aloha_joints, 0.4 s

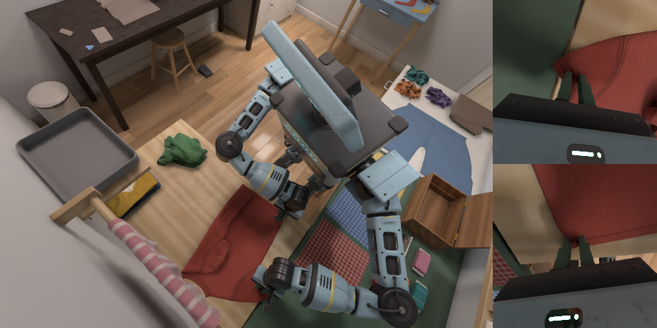R joints 106 -15 -103 103 -105 84 -83, 249 139 774, 0 -1 -100, 39 -92 1, 16. L joints 99 60 -87 113 -120 78 -99, 497 316 776, 22 9 -97, 41 -91 0, 14. Torso joints 373. Base. Camera 639 200 1709, -36 -32 -87, -82 55 14
[1.720, 1.043, -1.513, 1.971, -2.087, 1.357, -1.731, 0.12, 1.853, -0.259, -1.802, 1.791, -1.828, 1.463, -1.452, 0.15, 0.373, 0.000, 0.000, 0.000]

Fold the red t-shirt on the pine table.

[1.717, 1.022, -1.514, 1.960, -2.094, 1.360, -1.721, 0.07, 1.854, -0.237, -1.810, 1.810, -1.834, 1.457, -1.452, 0.07, 0.373, 0.000, 0.000, 0.000]
